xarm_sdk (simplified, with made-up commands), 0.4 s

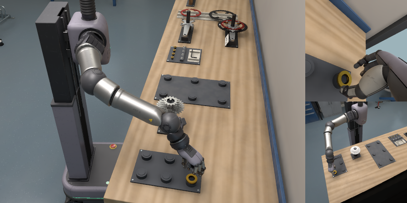R 475 -607 62, -1 1 -100, 82 -58 -1, 31, tips 13 10 104, 13 69 105, 5 36 62, -8 34 56. Base. Camera 342 -1313 916, -1 79 -62, 100 1 0
arm.set_servo_cartesian([475.5, -606.6, 61.6, -179.3, -0.3, 54.8])
arm.set_gripper_position(322)
arm.move_thumb(12.6, 9.7, 104.4)
arm.move_index(12.9, 69.1, 105.2)
arm.move_middle(5.1, 36.5, 62.2)
arm.move_ring(-8.3, 33.8, 55.7)
base.move(0.0, 0.0, 0.0)

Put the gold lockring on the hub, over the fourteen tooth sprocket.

arm.set_servo_cartesian([475.8, -614.5, 58.2, -179.8, -0.1, 56.3])
arm.set_gripper_position(328)
arm.move_thumb(12.5, 8.8, 104.3)
arm.move_index(12.9, 69.3, 105.2)
arm.move_middle(5.1, 36.5, 62.3)
arm.move_ring(-8.3, 33.8, 55.8)
base.move(-0.2, -0.1, 0.0)
